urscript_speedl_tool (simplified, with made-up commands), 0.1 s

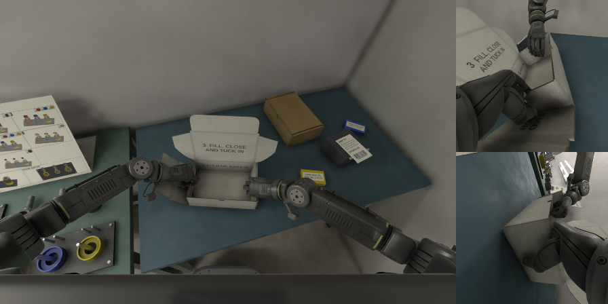R 92 679 295, -12 87 49, -99 -11 -3, 12, tips 12 24 104, 18 49 104, 3 49 102, -10 48 101, -23 52 92. L -130 665 305, 24 97 -1, -92 22 -34, 0, tips 10 -33 88, 16 -45 91, 5 -37 53, -9 -36 46, -18 -35 42. Base. Head 0 56. Camera 704, 0 83 56, 100 0 0

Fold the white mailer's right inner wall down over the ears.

right: speedl(in_tool([0.012, 0.006, 0.010, -0.02, 0.06, 0.00]), a=5)
right: rq_move(213)
right: set_thumb([0.002, -0.010, 0.004])
right: set_index([0.000, 0.000, 0.000])
right: set_middle([0.003, 0.010, 0.000])
right: set_ring([0.000, 0.012, 0.000])
right: set_little([0.000, 0.000, 0.000])
left: speedl(in_tool([0.000, 0.000, 0.000, 0.00, 0.00, 0.00]), a=5)
left: rq_move(255)
left: set_thumb([0.000, 0.000, 0.000])
left: set_index([0.000, 0.000, 0.000])
left: set_middle([0.000, 0.000, 0.000])
left: set_ring([0.000, 0.000, 0.000])
left: set_little([0.000, 0.000, 0.000])
set_base([0.000, 0.000, 0.00])
set_head([0.00, 0.00])
